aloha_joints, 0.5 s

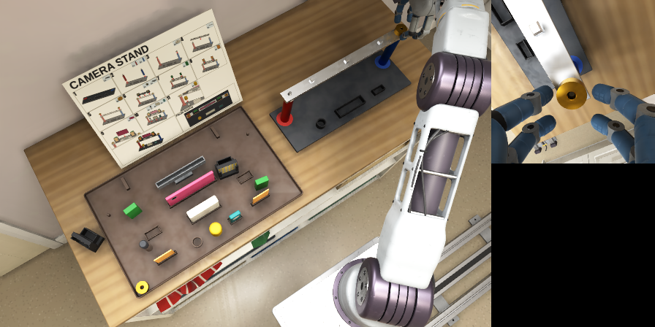R joints 45 51 51 0 77 -19, 799 -515 180, 0 0 -100, 90 -43 0, 40, tips 18 -28 147, 18 28 147, -18 28 147, -18 -28 146. Torso joints 420. Camera 418 272 1097, 29 -19 -94, -54 -84 0
[0.781, 0.896, 0.893, 0.003, 1.348, -0.335, 0.32, 0.018, -0.028, 0.147, 0.018, 0.028, 0.147, -0.018, 0.028, 0.147, -0.018, -0.028, 0.146, 0.420]

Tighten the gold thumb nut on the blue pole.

[0.763, 0.948, 0.792, 0.009, 1.401, -1.451, 0.32, 0.018, -0.028, 0.147, 0.018, 0.029, 0.147, -0.018, 0.027, 0.147, -0.018, -0.028, 0.146, 0.420]
